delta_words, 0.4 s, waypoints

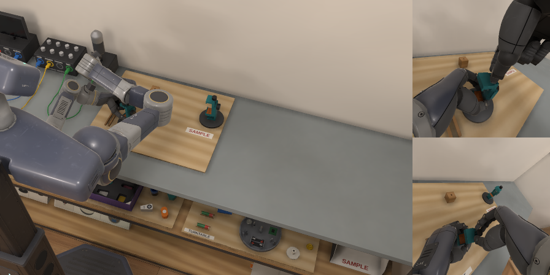R -253 1291 1206, 0 100 -1, 97 0 24, 13, tips 15 30 125, 24 57 125, 7 60 125, -10 43 56, -22 42 51. L -260 1374 1209, 63 61 -47, -60 0 -80, 28, tips 16 -26 124, 24 -68 125, 7 -70 125, -10 -43 56, -22 -42 50. Base. Camera 2255, 2 78 63, 100 -3 0

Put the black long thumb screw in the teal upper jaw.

R down 2 tipaway 0 open 13t500495500i500510500m500506500r500500504l501498505 L left 1 down 2 tipaway 0 close 15t500480494i499511497m499510496r500500500l501501501 B500500500
